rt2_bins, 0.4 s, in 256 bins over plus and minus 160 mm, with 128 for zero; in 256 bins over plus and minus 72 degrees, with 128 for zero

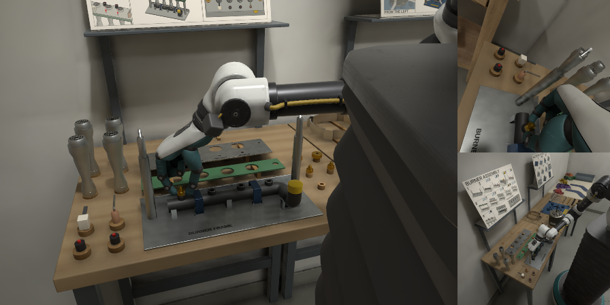R 363 -362 55, 0 -1 -100, 100 0 0, 6, tips 15 32 124, 16 62 125, 7 44 67, -10 40 58, -21 39 53. Base. Camera 191 156 393, 13 -89 -44, -99 -14 -2

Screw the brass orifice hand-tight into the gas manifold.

0 128 129 128 128 128 193 236 128 127 128 127 129 128 128 128 130 128 128 130 128 128 130 128 128 128
